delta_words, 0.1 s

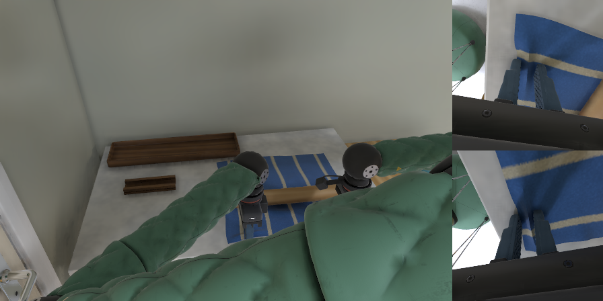R 314 701 651, 0 100 0, -10 0 99, 17. L 46 701 624, 0 100 0, -10 0 99, 19. Base. Camera 714, -1 57 82, 100 2 0

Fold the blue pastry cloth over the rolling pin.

R down 1 away 4 close 8 L left 1 down 3 away 4 tipaway 0 close 9 B500500500
